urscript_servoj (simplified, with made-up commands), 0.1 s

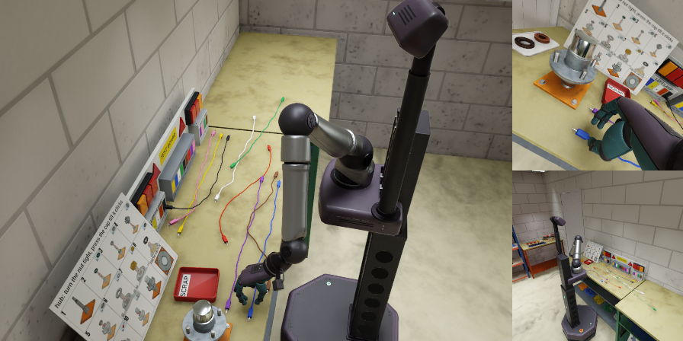R joints -51 51 28 103 90 -50 -40, 298 459 916, -1 10 -99, 100 6 0, 22, tips 15 28 124, 24 65 125, 6 65 125, -10 40 66, -21 39 59. Torso joints 767. Base. Camera 84 1267 2070, 19 -76 -62, -97 -24 0
servoj([-0.8971, 0.8840, 0.4869, 1.7946, 1.5714, -0.8785, -0.7013])
rq_move(196)
set_thumb([0.015, 0.028, 0.124])
set_index([0.024, 0.065, 0.125])
set_middle([0.006, 0.065, 0.125])
set_ring([-0.010, 0.040, 0.066])
set_little([-0.021, 0.039, 0.059])
set_torso([0.767])
set_base([0.000, 0.000, 0.0000])

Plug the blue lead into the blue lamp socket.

servoj([-0.9159, 0.9342, 0.4702, 1.7682, 1.5340, -0.8732, -0.6665])
set_thumb([0.014, 0.028, 0.124])
set_index([0.023, 0.066, 0.125])
set_middle([0.007, 0.065, 0.125])
